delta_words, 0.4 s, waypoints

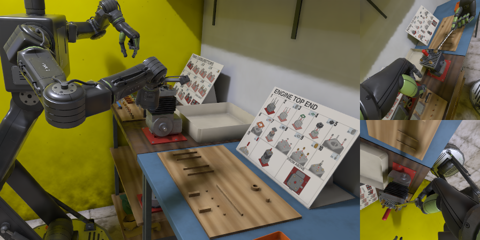R -89 314 1085, -12 11 99, -9 99 -12, 0, tips 15 41 123, 17 50 125, 6 45 63, -10 43 56, -22 42 51. L -212 217 1373, 0 100 0, -96 0 29, 11, tips 15 -28 124, 15 -66 125, 6 -43 74, -10 -40 66, -21 -39 59. Base. Camera 559, 2 35 94, 100 -4 0

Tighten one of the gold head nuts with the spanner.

R left 15 away 1 cw 5 open 1t507531483i506472485m500500500r500500499l500500500 L right 1 tipaway 0 close 1t500500500i501500500m500500500r500500500l500500500 B500500500
